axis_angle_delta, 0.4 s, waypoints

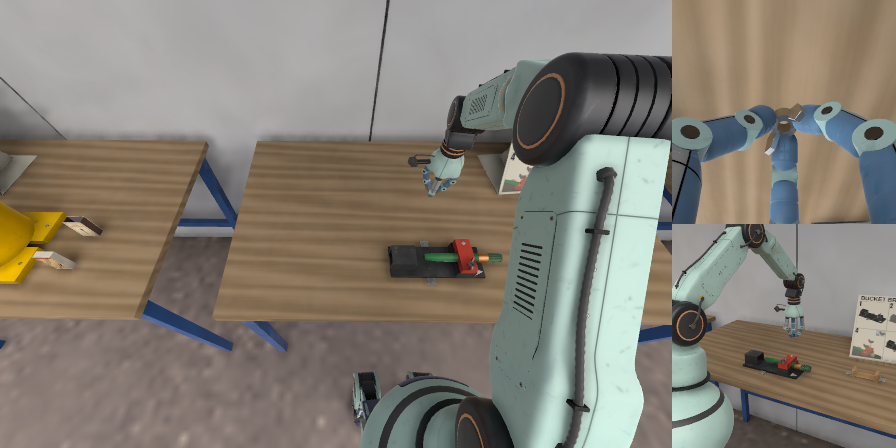R 556 -78 94, 1 0 -100, 88 -47 1, 11, tips 0 -15 146, 13 8 147, -9 6 146. Base. Camera 42 210 699, 54 0 -84, 0 -100 0

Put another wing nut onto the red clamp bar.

position: -10.6 -4.3 1.2; rotation: 0.00 0.02 1.00 33.3; gripper: 0.0; thumb: 0.0 1.0 -0.5; index: -1.2 -1.1 -0.8; middle: 0.9 -0.4 -0.5
base: 0.0 0.0 0.0
